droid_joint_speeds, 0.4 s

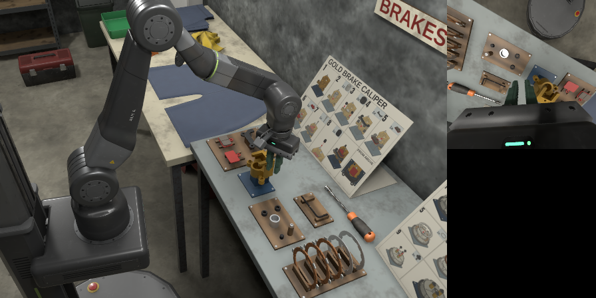R joints -6 33 86 0 61 -36, 547 -14 165, 0 0 -100, -67 74 0, 13. Torso joints 490. Base. Camera 196 -799 970, 19 73 -66, 97 -23 2

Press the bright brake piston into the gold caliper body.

[0.22, 0.10, 0.14, 0.01, -0.24, -1.46, 0.88, 0.000, 0.000, 0.000, 0.000]
